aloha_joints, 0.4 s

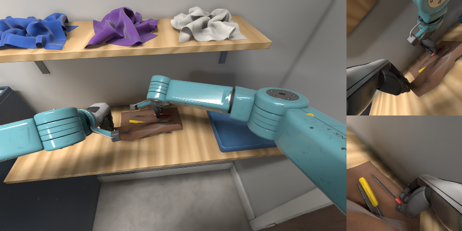R joints 83 7 -87 71 39 -69 69, 620 4 19, 0 -1 -100, 100 4 0, 15, tips 15 31 125, 21 61 125, 4 61 126. L joints 77 47 -81 128 27 -84 80, 505 160 87, 17 0 -98, -98 0 -17, 0, tips 12 -41 125, 21 -45 124, 7 -50 127. Torso joints 258. Base. Camera 167 -9 491, 67 -8 -74, -12 -99 0
[1.343, 0.829, -1.411, 2.240, 0.473, -1.468, 1.397, 0.00, 0.012, -0.041, 0.125, 0.021, -0.045, 0.124, 0.007, -0.050, 0.127, 1.440, 0.129, -1.526, 1.237, 0.685, -1.209, 1.211, 0.16, 0.015, 0.031, 0.125, 0.021, 0.061, 0.125, 0.004, 0.061, 0.126, 0.258, 0.000, 0.000, 0.000]

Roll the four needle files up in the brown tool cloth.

[1.343, 0.829, -1.411, 2.240, 0.472, -1.469, 1.397, 0.00, 0.018, -0.070, 0.112, 0.019, -0.031, 0.117, 0.005, -0.039, 0.121, 1.440, 0.129, -1.526, 1.237, 0.686, -1.209, 1.211, 0.26, 0.015, 0.027, 0.125, 0.021, 0.067, 0.125, 0.004, 0.068, 0.125, 0.258, 0.000, 0.000, 0.000]
